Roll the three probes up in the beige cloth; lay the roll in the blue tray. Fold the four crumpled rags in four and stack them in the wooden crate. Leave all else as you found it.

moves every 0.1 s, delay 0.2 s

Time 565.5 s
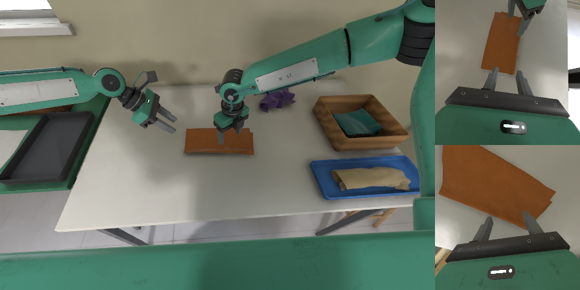C553 R512633357500600500585500553069e589531331 L466615355566575503504500400040e360552294 E497553

R489504505500519500503 L493486505501500488500
R489503506500520500500 L492486505501500488500
R489503506500520500503 L493487505501500489500
R490503506501519500500 L496492503501500493500
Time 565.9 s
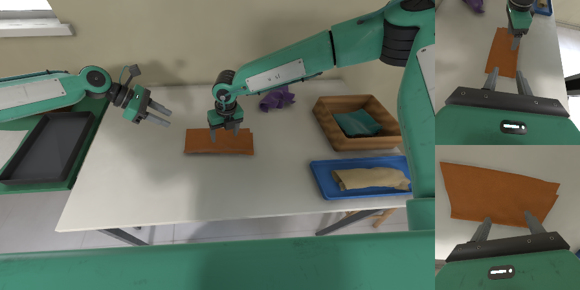C553 R508635360500600500596500527076e583533333 L462610357578563503504500400040e356558288 E497553

R491503505501517500500
R494502503500511500500
hold
hold
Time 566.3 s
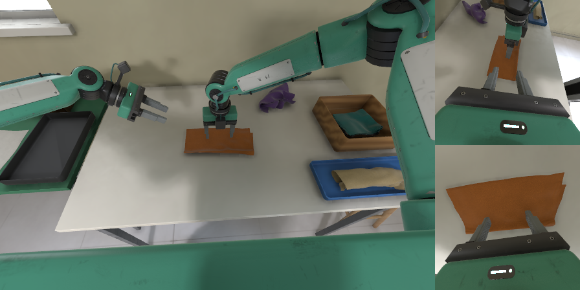C553 R504636362500600500600500503079e578533334 L461608358581558504504501400040e355560287 E497553

hold
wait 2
R502499499 L502499499
hold
L502499499
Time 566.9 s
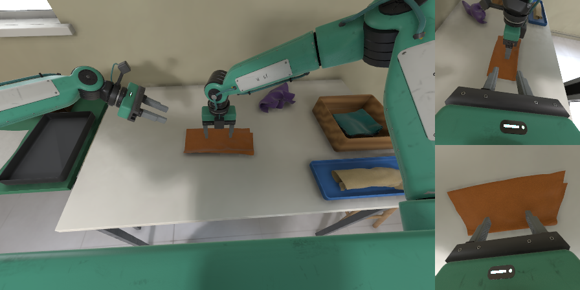C553 R504636362500600500600500503079e578533334 L461608358581558504504501400040e355560287 E497553

R501500500
hold
R501501499
R501506498500501500500
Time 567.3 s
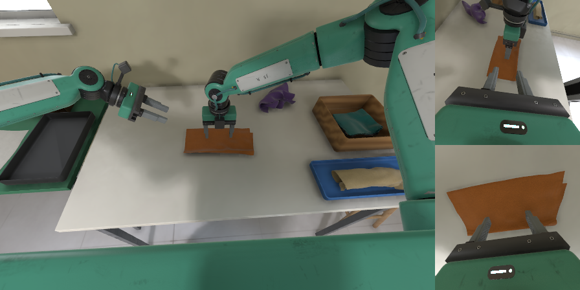C553 R504636362500600500600500503079e578534334 L462608358581558504504501400040e355560287 E497553

R501512498500502500500
R501516498500502500500
R501516498501502500500
R501515498
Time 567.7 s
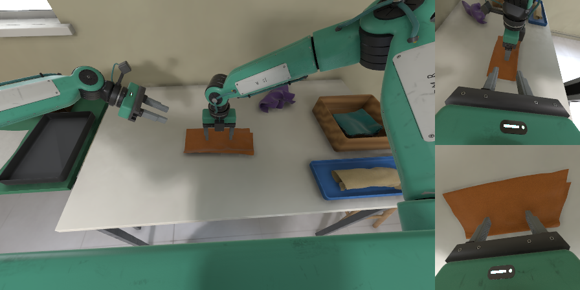C553 R504641362500600500600500501079e577536335 L462608358581558504504501400040e355560287 E497553

R501512498
R501506499
R501504499500500500492
hold
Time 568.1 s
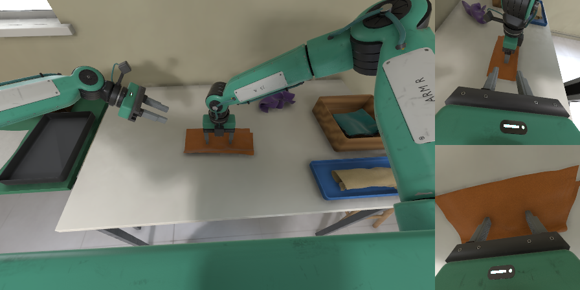C553 R504645362500600501600500500079e576539336 L462608359581558504504501400040e355561287 E497553

hold
hold
R502504499499500501493
hold
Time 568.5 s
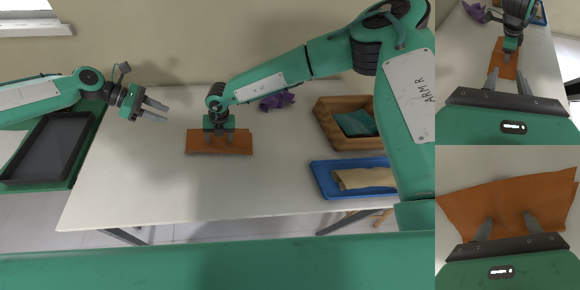C553 R504645362500600501600500500072e576539336 L462608359581558504504501400040e355561288 E497553

R501504499500500500492
R501504499
R501504499500500500493
hold
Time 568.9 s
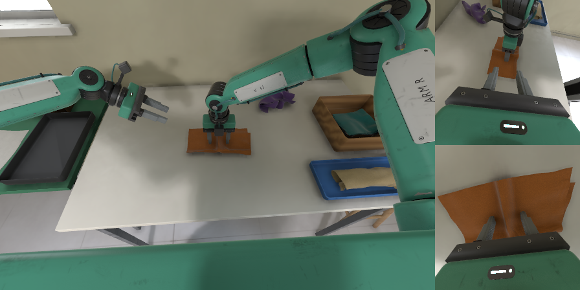C553 R504645362500600500600500500051e576539336 L462608359581558504504501400040e355561288 E497553

R501504499500500501492
Re497503501
R502504499500500500493
hold
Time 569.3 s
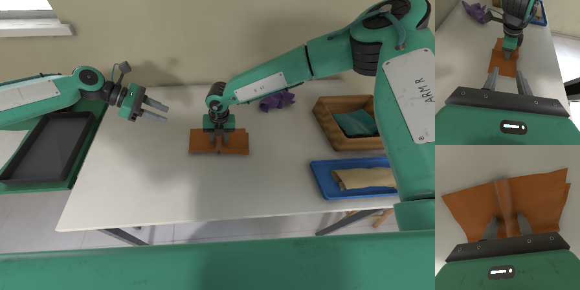C553 R504645362500600500600500500043e576538336 L462608359581558504504501400040e355561288 E497553

R501504498499500500491
hold
R502504499500500501493
hold
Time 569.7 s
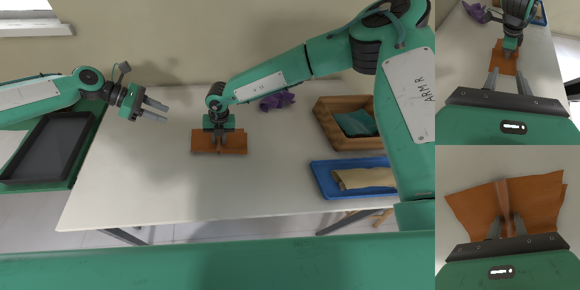C553 R504645362500600500600500500022e576538336 L462608359581558504504501400040e355561287 E497553

R502504499500500500492
hold
R501504499500500500493
hold
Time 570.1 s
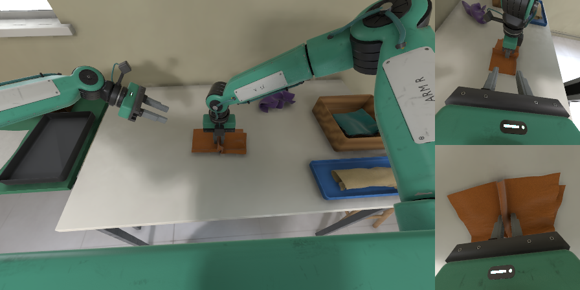C553 R504645362500600500600500500015e576538336 L462608359581558504504501400040e355561288 E497553

hold
R501503499
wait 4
R501494499
R501485499
R501479499500500500495
R501479498
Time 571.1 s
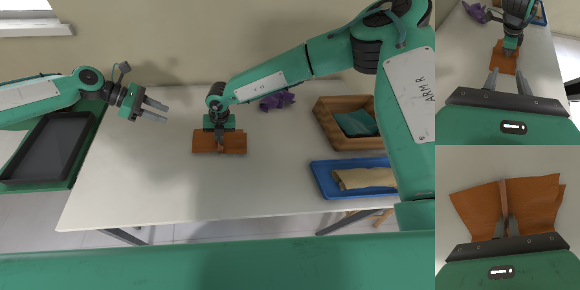C553 R504642362500600500600500500006e577536335 L462608358581558504504500400040e355560287 E497553

R500486499
hold
hold
hold
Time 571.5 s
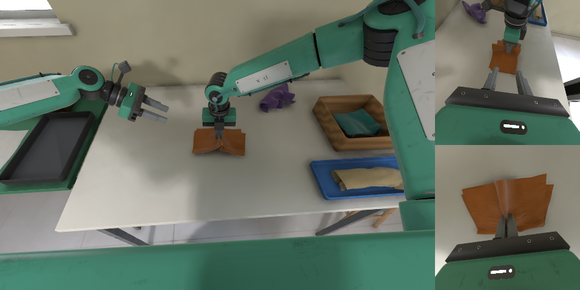C553 R504637362500600500600500500003e578533334 L462608358581558504504501400040e355560287 E497553

hold
hold
R501494499
R501489499
R501487499
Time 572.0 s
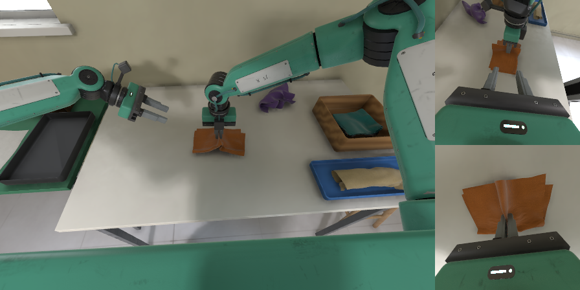C553 R504636362500600500600500500003e578533334 L462608358581558504504500400040e355560287 E497553

R501488499
R501492500
hold
hold
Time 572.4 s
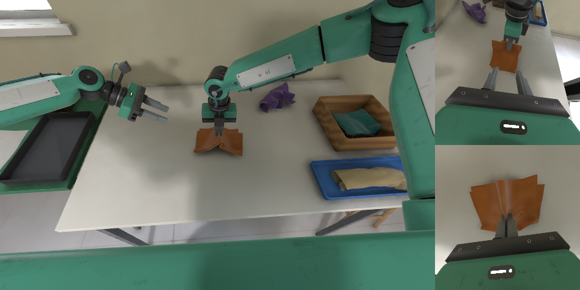C553 R504632362500600500600500500003e579530333 L462608358581558504504501400040e355560287 E497553

hold
hold
R501487499
R501475499
R501469499
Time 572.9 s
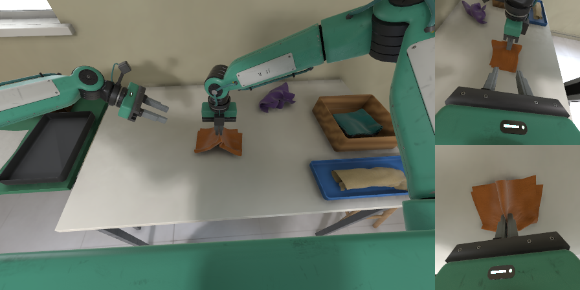C553 R504629362500600500600500500003e579530333 L462608358581558504504500400040e355560287 E497553

R502470499
R505470500e506485493
R510470502
R518470504
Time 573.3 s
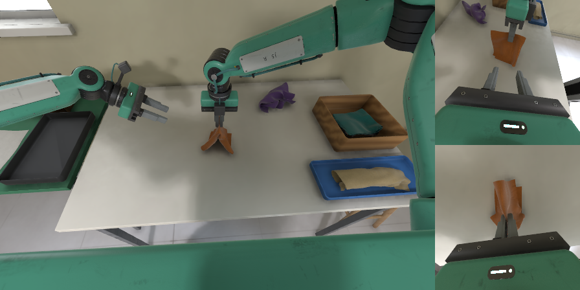C553 R505616362500600500600500500003e582523330 L462608358581558504504500400040e355560287 E497553

R526470506
R534472508
R538475509
R539481509
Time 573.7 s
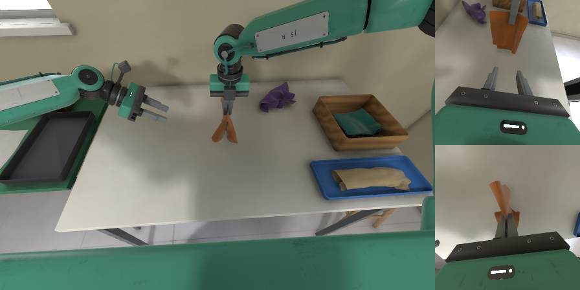C553 R516604365500600500600500500003e592517325 L462608358581558504504501400040e355560287 E497553

R539486509500499500500
R540490508e526500488
R540492508500499500500e524500488
R539493508
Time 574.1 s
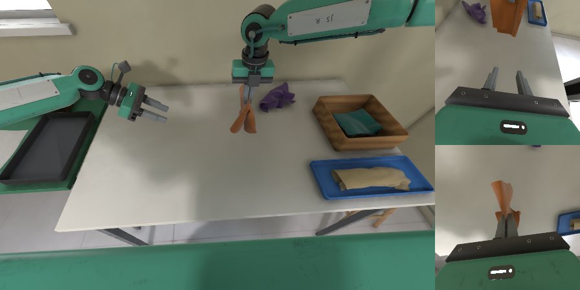C553 R531599369500600500600500500003e605516319 L461608358581558504504500400040e355560287 E497553

R540494508500499499500
R540494508500498499500
R539493508
R539493507500499500500
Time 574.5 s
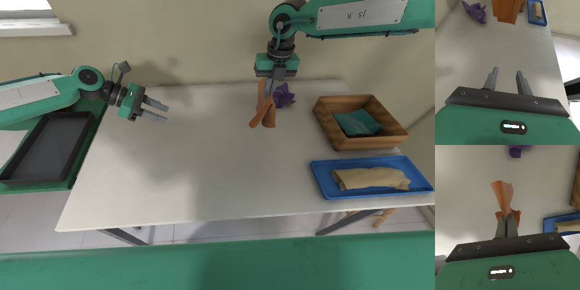C553 R550596373500600500600500503003e616518313 L461608358581558504504500400040e355560287 E497553

R539493507
R539494508501499500500e517504488
R536494508e514503490
R523495504500499500500e507502495
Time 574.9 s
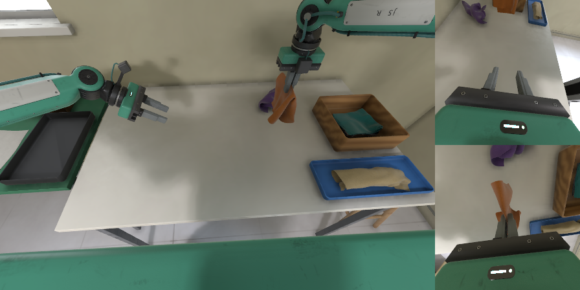C553 R566594376500600500600500504003e625520307 L461608358581558504504500400040e355560287 E497553

hold
hold
R499499499
hold
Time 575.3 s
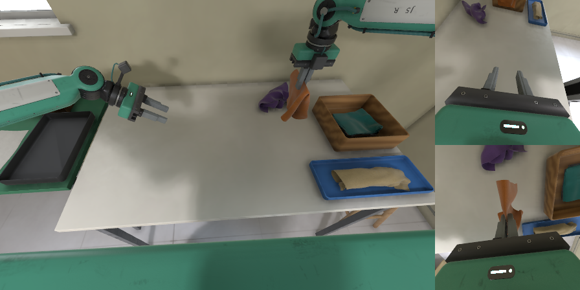C553 R570593377500600500600500505003e627520305 L461608358581558504504500400040e355560287 E497553

hold
hold
hold
hold
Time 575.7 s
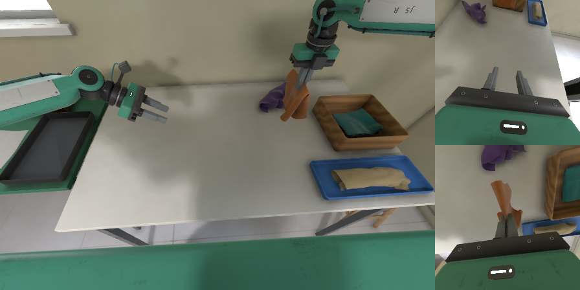C553 R570593377500600500600500505003e627520305 L461608358581558504504501400040e355560287 E497553

hold
hold
hold
hold
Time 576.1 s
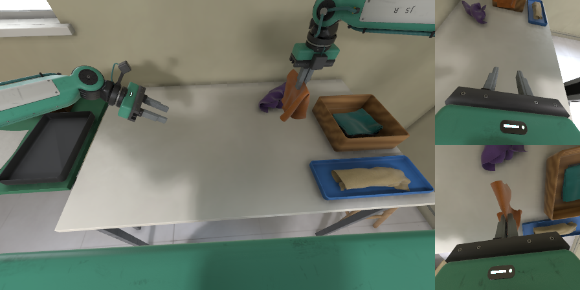C553 R570593377500600500600500505003e627520305 L461608358581558504504501400040e355560287 E497553

hold
hold
hold
hold
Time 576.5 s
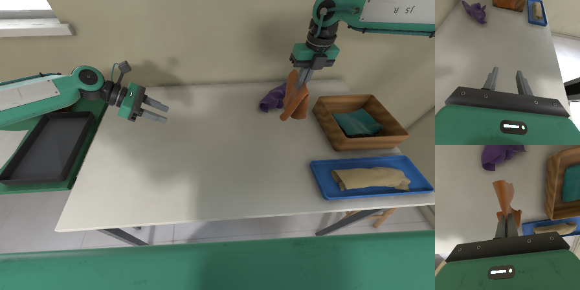C553 R570593377500600500600500505003e627520305 L461608358581558504504501400040e355560287 E497553

hold
hold
hold
hold
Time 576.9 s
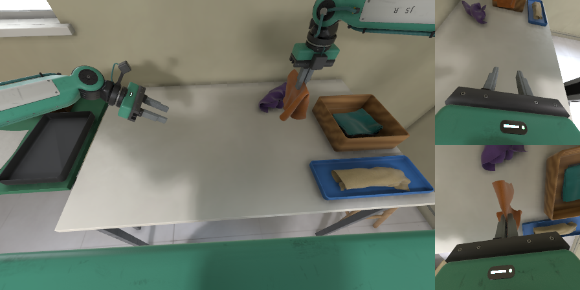C553 R570593377500600500600500505003e627520305 L461608358581558504504501400040e355560287 E497553

hold
hold
hold
hold
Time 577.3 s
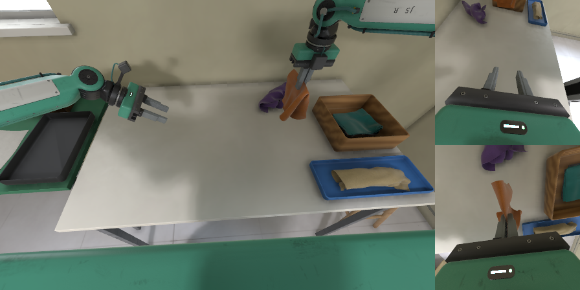C553 R570593377500600500600500505003e627520305 L461608358581558504504501400040e355560287 E497553

R518499500501500497500e508511498
R537498500501500494500e515514493
R546498500500500493500
R545497501500500493500
